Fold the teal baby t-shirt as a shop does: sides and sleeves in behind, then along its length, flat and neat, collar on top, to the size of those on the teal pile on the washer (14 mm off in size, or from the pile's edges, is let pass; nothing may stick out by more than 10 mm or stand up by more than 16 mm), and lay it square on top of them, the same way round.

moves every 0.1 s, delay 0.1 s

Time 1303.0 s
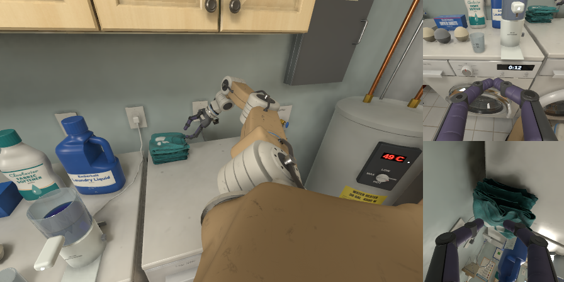C533 R474598426428569511525540412031t500476646i500524646e536548365 L422612241469541586594500535000t500507645i500493646e460613135 E425532

R496499497491507498500
R496499497491507498500
R497500497490508498500t500501500i500499500
R496500497490507498500t500503499i500496499
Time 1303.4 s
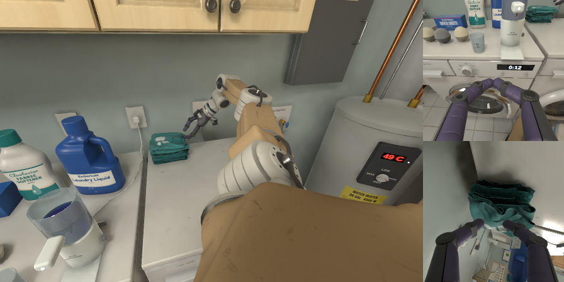C533 R473599426432573508517526405031t500476646i500524646e531545366 L422612241469541586594500535000t500507645i500493646e460613135 E425532

R496501497490507497500t500506498i500491498
R496501498493505498500t500499500i500500501e485494500
R497502498497503499500t500498501i500503501e496500500
R498502497499501500500
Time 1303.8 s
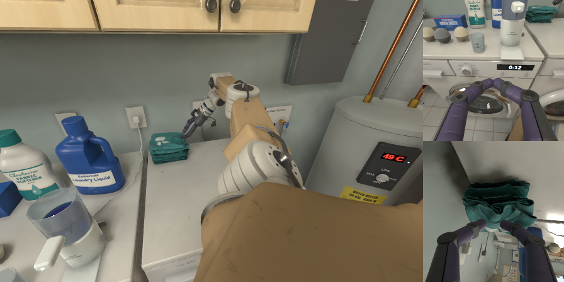C533 R471600425435576505508513401022t500480645i500518646e524542367 L422612241469541586594500535000t500507645i500493646e460613135 E425532

R498504497499501500500
R498503498499500500500
R498503498
R498503498
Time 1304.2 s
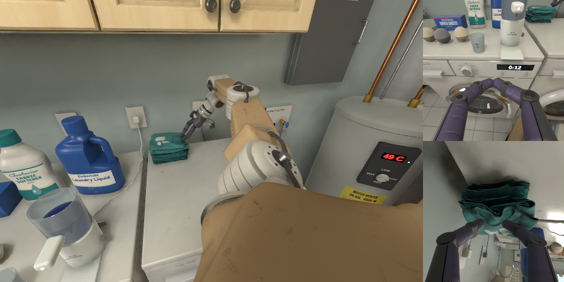C533 R469602425435576504507511401029t500477646i500523647e523543367 L422612241469541586594500535000t500507645i500493646e460613135 E425532

R498503498499501500500
R498503497
R498502497
hold
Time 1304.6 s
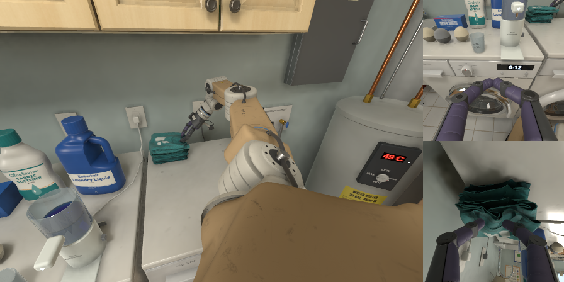C533 R468604425435576503506509401029t500477646i500523647e524544367 L422612241469541586594500535000t500507645i500493646e460613135 E425532

hold
hold
R501499498
R500500498 Li500504499
R500501498499500500500
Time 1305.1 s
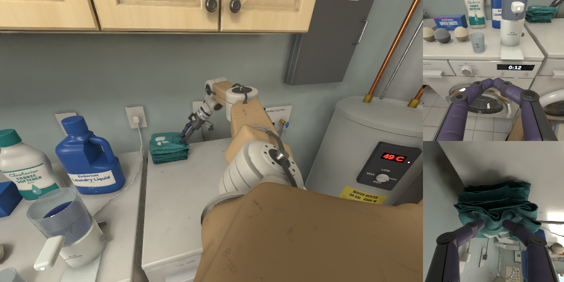C533 R468605424435576503506509401029t500477646i500523647e524544367 L422612241469541586594500535000t500507645i500493646e460613135 E425532

R500501499
R500502499
R500501498500499500500i500499500
R500500498t500505499i500493498
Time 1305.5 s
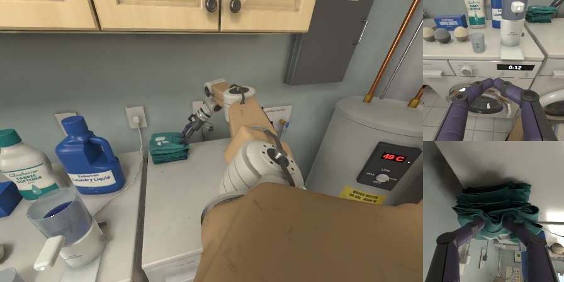C533 R468606425435576502506508401029t500477646i500523647e523544367 L422612241469541586594500535000t500507645i500493646e460613135 E425532

R500499499t500510497i500485495
R501498499501500500500t500515494i500478491
R501498499t500513495i500482493
R501498499501500500500i500489496
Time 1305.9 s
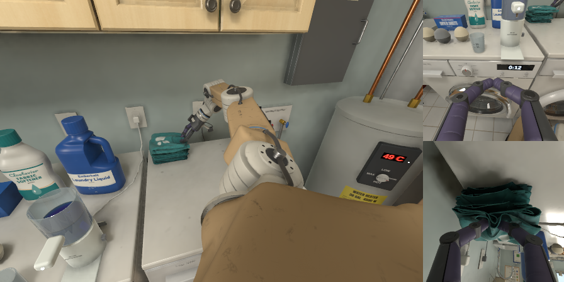C533 R467607425435576502507509401005t500487643i500509642e522544367 L422612241469541586594500535000t500507645i500493646e460613135 E425532

R500498500501500500500t500508498i500491497
R500497500502500500500i500491497
Rt500509497i500490496
R501498499t500509497i500488496
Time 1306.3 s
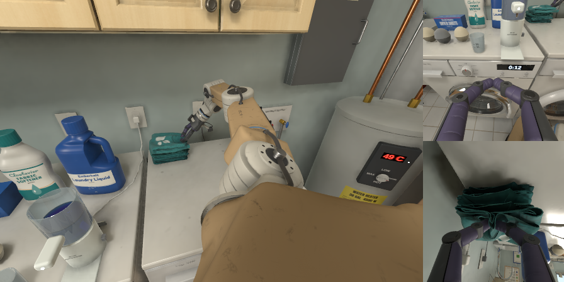C533 R467607425435576503507511401003t500488644i500508642e523544367 L422612241469541586594500535000t500507645i500493646e460613135 E425532

R501499499501500500500t500510496i500488495
R500498500502500500500i500486495
R500498500503500501500t500511495i500486494
hold
